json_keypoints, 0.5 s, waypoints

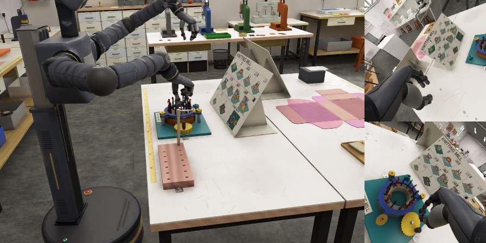R 525 -116 138, 1 0 -100, 78 63 1, 4, tips 15 33 124, 16 62 125, 7 44 67, -10 41 59, -22 40 54. L 550 375 317, 0 0 -100, -91 42 0, 25, tips 15 -27 124, 24 -67 126, 6 -67 125, -10 -40 66, -22 -39 59. Base. Camera 576 -1403 629, -4 91 -41, 100 3 -3
{"right": {"points": [524.5, -116.4, 258.0, 515.8, -123.7, 138.0, 534.7, -108.3, 138.1], "thumb": [15.2, 33.3, 124.4], "index": [15.7, 61.9, 125.2], "middle": [6.6, 43.5, 67.0], "ring": [-9.9, 40.9, 59.2], "little": [-21.6, 40.4, 54.0]}, "left": {"points": [550.0, 375.0, 437.0, 529.5, 384.6, 317.0, 570.6, 365.4, 317.0], "thumb": [15.0, -26.8, 124.1], "index": [24.1, -67.3, 125.6], "middle": [6.1, -67.1, 125.0], "ring": [-9.9, -39.9, 65.7], "little": [-21.6, -38.7, 59.2]}, "base": [0.0, 0.0, 0.000]}

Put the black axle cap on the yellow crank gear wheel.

{"right": {"points": [526.0, -137.6, 183.1, 518.8, -144.1, 63.1, 534.5, -131.3, 63.2], "thumb": [16.0, 39.5, 122.7], "index": [16.5, 56.5, 124.1], "middle": [6.6, 43.5, 66.9], "ring": [-10.0, 41.1, 58.9], "little": [-21.2, 40.4, 54.0]}, "left": {"points": [550.5, 375.5, 436.5, 529.9, 385.2, 316.5, 571.2, 366.0, 316.5], "thumb": [15.0, -26.9, 124.1], "index": [24.1, -67.8, 125.6], "ring": [-9.9, -40.0, 65.8], "little": [-21.4, -38.6, 59.2]}}
